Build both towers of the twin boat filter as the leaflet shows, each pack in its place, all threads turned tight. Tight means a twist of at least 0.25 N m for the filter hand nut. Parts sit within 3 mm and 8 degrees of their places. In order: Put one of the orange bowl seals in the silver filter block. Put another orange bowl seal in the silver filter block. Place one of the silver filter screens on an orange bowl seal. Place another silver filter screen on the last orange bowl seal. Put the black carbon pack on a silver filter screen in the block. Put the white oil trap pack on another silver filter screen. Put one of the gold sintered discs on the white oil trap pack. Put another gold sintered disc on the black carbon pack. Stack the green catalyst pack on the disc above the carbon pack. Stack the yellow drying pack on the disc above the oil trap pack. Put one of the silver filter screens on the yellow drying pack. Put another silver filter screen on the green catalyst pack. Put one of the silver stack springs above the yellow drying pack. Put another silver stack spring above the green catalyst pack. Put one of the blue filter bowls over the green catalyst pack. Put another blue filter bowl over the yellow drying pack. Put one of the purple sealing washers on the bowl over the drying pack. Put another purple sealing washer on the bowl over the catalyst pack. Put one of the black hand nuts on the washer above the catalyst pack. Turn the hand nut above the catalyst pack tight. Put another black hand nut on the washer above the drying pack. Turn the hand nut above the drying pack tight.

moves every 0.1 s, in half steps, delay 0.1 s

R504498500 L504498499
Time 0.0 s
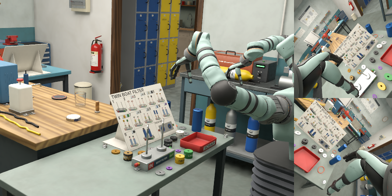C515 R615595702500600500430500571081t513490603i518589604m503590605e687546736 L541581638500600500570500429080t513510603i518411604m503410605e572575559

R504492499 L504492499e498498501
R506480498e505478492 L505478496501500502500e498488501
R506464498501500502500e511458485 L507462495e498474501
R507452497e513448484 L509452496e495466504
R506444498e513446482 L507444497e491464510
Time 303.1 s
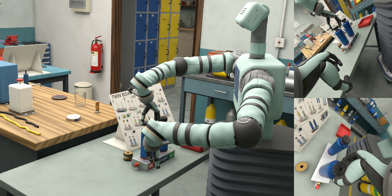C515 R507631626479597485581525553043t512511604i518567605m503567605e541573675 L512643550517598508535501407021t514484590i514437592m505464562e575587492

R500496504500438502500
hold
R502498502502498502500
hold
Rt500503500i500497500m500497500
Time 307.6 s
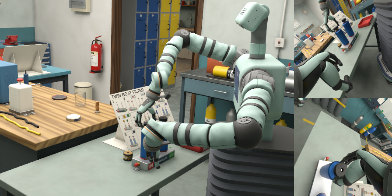C515 R506631626524597511411526463044t511511604i518567605m503567605e545542687 L512643550517598508536501407021t514484590i514437592m505464562e575588492

R504498500500392500500i500499500m500499500
R506498499500392498500
R506498501500392498500
R506498501498392500500
R506498501498392500500e492546471
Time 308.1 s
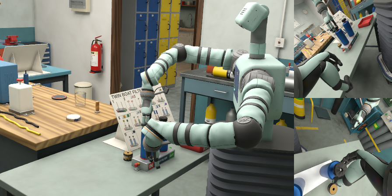C515 R506631626504596527486527405044t512511604i518567605m504568605e543561696 L512643550517598508536501407021t514484590i514437592m505464562e575588492

R506498503500392500500
R506498503502392500500
R506498503502392500500
R506496503500392502500
R504496503500392502500e497504446
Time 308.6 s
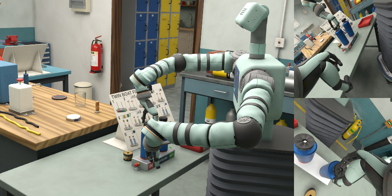C515 R507631626481597516575525439044t512511604i518567605m504567605e541571686 L512643550517598508536501407021t514484590i514437592m505464562e575587492

R505498505502392502500
R503498506502394502500
R503498506502392502500
R501496506502392502500
R501496506502394502500
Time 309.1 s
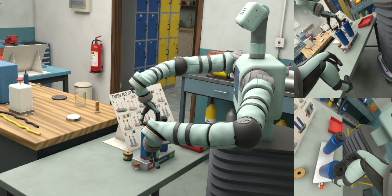C515 R507631626476597490591525532044t512511604i518567605m504567605e541573676 L512643550517598508536501407021t514484590i514437592m505464562e575587492

R500496504502400504500
R500496504502438504500
hold
R502496502500498500500
hold
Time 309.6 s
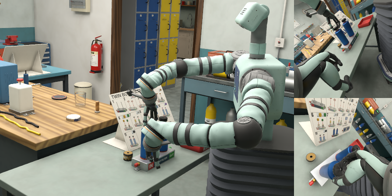C515 R507631626486597478550526583044t512511604i518567605m504567605e542575676 L512643550517598508536501407021t514484590i514437592m505464562e575587492

hold
R502498502500502502500t500503500i500497500m500498500
R504498501500506502500t500508500i500492500m500492500
R504498501500510500500t500506500i500494500m500494500
R502496502500520500500t501507500m500499500
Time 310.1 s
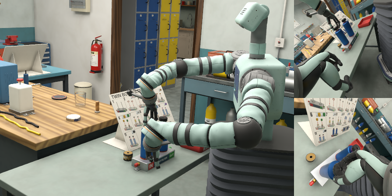C515 R507631626486597479553526581037t512514604i518564605m504563605e542575676 L512643550517598508536501407021t514484590i514437592m505464562e575587492

R504496500500554500500t502518496i499490498m500498499
R504496500500588500500t503526493i499484496m500494498
R504496500500604500500t503521495i499486497m500495499
R506496499498608500500t503522493i499485496m500495498
R506494501498608500500t504525492i499483495m500494498
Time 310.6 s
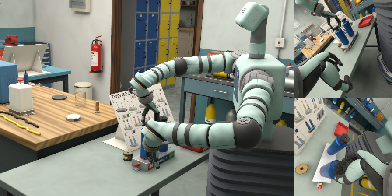C515 R506631626475597493592526529032t512518604i518563605m503562605e541573675 L512643550517598508536501407021t514484590i514437592m505464562e575587492

R504494500500608500500t504527491i499482495e500490530
R504494498500608500500t505527491
R504494500498606500500
R504494500498608500500
R502494498498608500500e506478548
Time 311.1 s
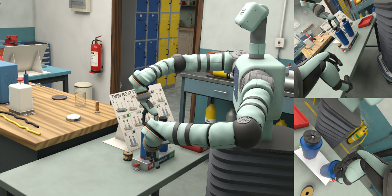C515 R506631626480596518572527436031t511518604i518562605m503561604e541571685 L512643550517598508536501407021t514484590i514437592m505464562e575587492

R502494500498608500500
R502494500498608500500
R502494500498608500500
R500494500498608502500e505440509
R500494500498606502500
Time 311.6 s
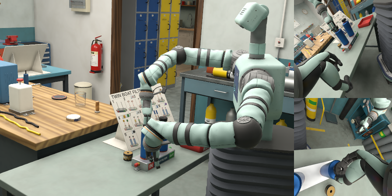C515 R506631627505596527482527405031t511518604i518562605m503561604e543562696 L512643550517598508535501407021t514484590i514437592m505464562e575587492

R502494500498606502500
R500494502498608500500
R500494502498608500500t507526491e508426438
R502494502500608502500
R502492502500608502500
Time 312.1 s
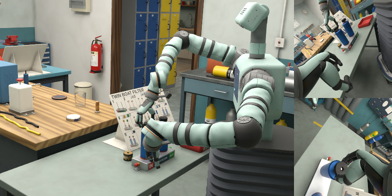C515 R506631627525596509410527465031t511518604i518562605m503561604e545542688 L512643550517598508535501407021t514484590i514437592m505464562e575587492

R502492504500606502500
R502492504502600502500
R502492502502562502500
R500492502502522504500
hold
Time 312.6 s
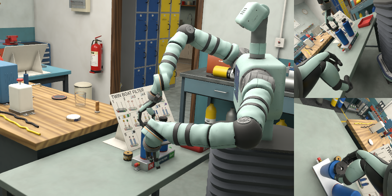C515 R507631627524596489412527540031t512518604i517562605m503562604e547534671 L512643550517598508536501407021t514484590i514437592m505464562e575587492

hold
R500494500502496500500t505520495i500486497m500495499
R500494500502492502500t501507499i500495499m500498500
R500492500500488502500t500499500i500501500m500501500
R500494500500480502500t500499500i500501500m500502500
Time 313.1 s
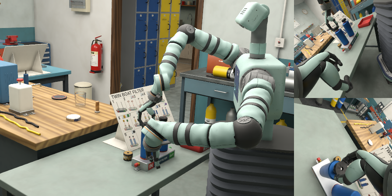C515 R507631627524597490411526537033t512517604i518563605m503562605e548534670 L512643550517598508535501407021t514484590i514437592m505464562e575587492

R502494500503448506500t500499500i500501500m500502500
R504494498501414510500t500499500i500502500m500502500
R504496500500398512500t499497500i500504500m500504500
R504498503497396510500t499498499
R506498503495396511500i500501500m500501500e497532569
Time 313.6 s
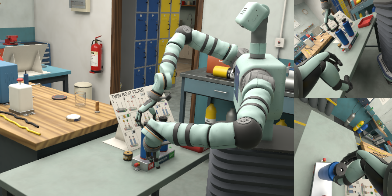C515 R506631626518598505405519474041t512513604i518567605m503567605e546536681 L512643550517598508536501407021t514484590i514437592m505464562e575587492

R506498501493396509500t501498500i500499500e497548569
R504498500491398507500m501499500e495598587
R502498502491400507500t501499501e499628585
R501500508488398503500
R503498508488396501500
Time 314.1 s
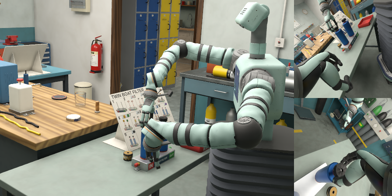C515 R506631626503600510467510406043t512511604i518567605m504567605e545555702 L512643550517598508536501407021t514484590i514437592m505464562e575588492

R504498503488394499500
R504498500488400498500
R504498500490434497500
R504498500496474499500
hold
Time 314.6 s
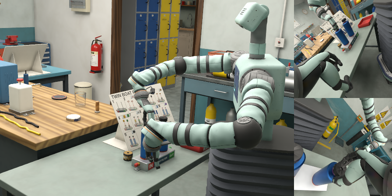C515 R506631626499600500543500410043t512511605i518567605m504567605e544576698 L512643550517598508536501407021t514484590i514437592m505464562e575587492

R504496503
hold
hold
R502498500500502500500t500505500i500495500m500496500
R502498500500506500500t500511500i500490500m500490500
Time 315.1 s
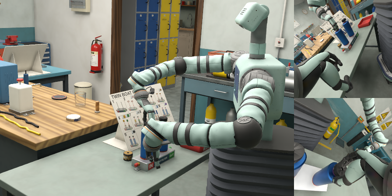C515 R506631626500600500543500410043t512511605i518567605m504567605e544576697 L512643550517598508535501407021t514484590i514437592m505464562e575587492

R504496501500510500500t501504500i500498500m500499500
R504496503500518500500t501513497i500493498m500498499e501490512
R502498504500542500500t503525493i499486496m500496498
R502498502500568500500t504530490i499482495m500492497
R504496501500580500500t505528491i499482495m500492498
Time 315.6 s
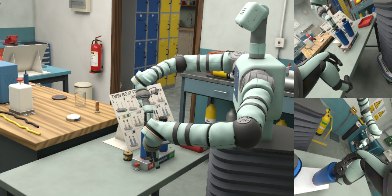C515 R506631627500600501519501402033t511517604i518563605m504562604e545574702 L512643550517598508535501407021t514484590i514437592m505464562e575587492

R504496501498574502500t505530490i499479495m500490498e507442525
R504496500498546502500i499479494
hold
Rt508530489
R502496502
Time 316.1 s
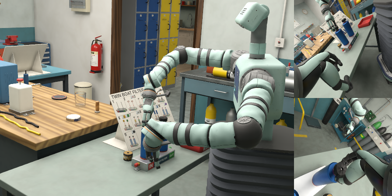C515 R506631626499600500475500403032t509517604i518562605m503561605e547563708 L512643550517598508536501407021t514484590i514437592m505464562e575588492

R502496502500506500500
R502496502500532500500
R504498501500558500500
R506498501500568500500
R506496501500570498500
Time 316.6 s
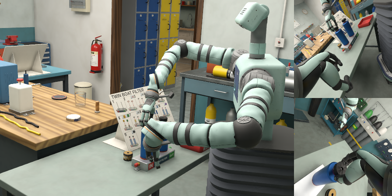C515 R506631627500600501448500414032t511517604i518562605m503561605e547555706 L512643550517598508536501407021t514484590i514437592m505464562e575587492

R504496501500572500500
R504496501500574502500
R504496501500576502500
R504496500500576500500t510530490
R504496500500576500500
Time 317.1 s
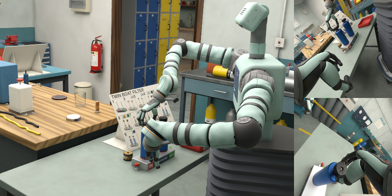C515 R507631626500600500406500466031t508518604i519562605m503562605e545554701 L512643550517598508536501407021t514484590i514437592m505464562e575587492

R504496500502572502500e488484435
R504496501502548502500t513530490m501490497
R502496504
hold
Rt513530489m500488496
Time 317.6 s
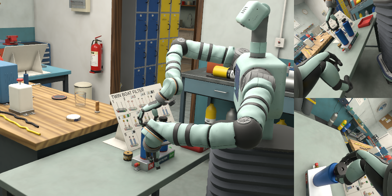C515 R507631626499600500400499506031t508518604i520561605m503563605e543552690 L512643550517598508535501407021t514484590i514437592m505464562e575587493

Rt511524493i498483496m500490497
R502494504t504510498i498494499m500496499
Rt499500500i499500500m500501500
R502492504t499499500i499501500m500502500
R502488504t500499500i500502500m500502500
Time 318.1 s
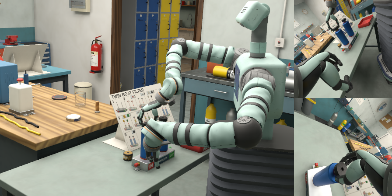C515 R507631626500600500400500506034t508516604i520563605m503564605e543552690 L512643550517598508535501407021t514484590i514437592m505464562e575587493

R503472506t500498500i500502500m500502500
R501454508t501495500i500504500m500505500
R497438521500492498500t503488500i499510500m500510500
R491426537500480498500t504486500i498514500m500514500
R487428556500472500500t503487500i498514500m500513500
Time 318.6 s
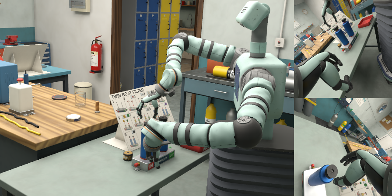C515 R506620629500600500400500502051t510508604i520571606m503572606e545546694 L512643550517598508535501407021t514484590i514437592m505464562e575587493

R482438569500468500500i499507500m500507500
R481446573500466500500t501496500m500502500
R481450573500466500500
R482456565500470500500
R487462554500478500500i499499500
